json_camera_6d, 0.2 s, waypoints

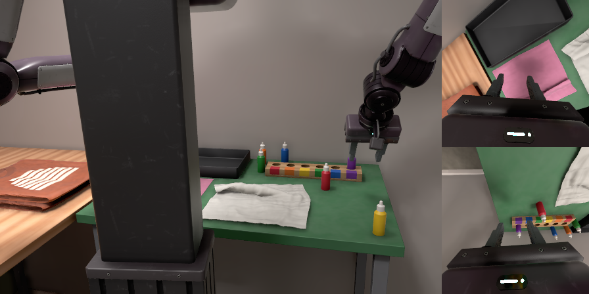R 350 21 929, 13 64 76, -98 -2 19, 50. L -170 -28 1067, 7 80 59, 64 41 -64, 50. Base. Camera 416, -4 -96 -29
{"right": {"position": [0.350, 0.021, 0.929], "rotation": [-0.137, 0.767, -0.626, -0.982, -0.023, 0.187], "gripper": 0.050}, "left": {"position": [-0.170, -0.028, 1.067], "rotation": [0.761, -0.429, 0.487, 0.645, 0.414, -0.643], "gripper": 0.050}, "base": [0.000, 0.000, 0.000]}

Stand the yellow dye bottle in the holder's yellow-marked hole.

{"right": {"position": [0.343, 0.039, 0.880], "rotation": [-0.168, 0.716, -0.678, -0.977, -0.028, 0.213], "gripper": 0.050}, "left": {"position": [-0.170, -0.028, 1.067], "rotation": [0.761, -0.430, 0.486, 0.645, 0.414, -0.643], "gripper": 0.050}, "base": [0.000, 0.000, 0.000]}
